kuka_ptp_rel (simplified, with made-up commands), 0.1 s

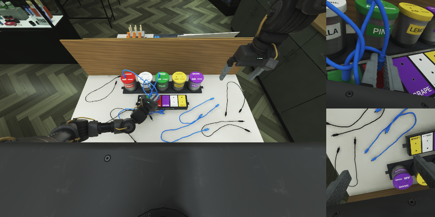R joints -37 144 39 126 -55 25 169, 430 -302 372, 0 0 -100, 0 100 0, 110. L joints 31 27 -90 97 41 -30 -143, 535 46 74, 85 -45 -29, -47 -88 0, 12. Torso joints 832. Base. Head 0 63. Camera 112 -1 708, 46 0 -89, 0 -100 0

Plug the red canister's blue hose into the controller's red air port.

R: PTP_REL {A1 -0.04, A2 0.04, A3 0.01, A4 -0.05, A5 0.01, A6 0.02, A7 0.00}
L: PTP_REL {A1 0.11, A2 0.07, A3 0.06, A4 -0.14, A5 -0.24, A6 0.08, A7 0.28}
L: GRIP(0.4)
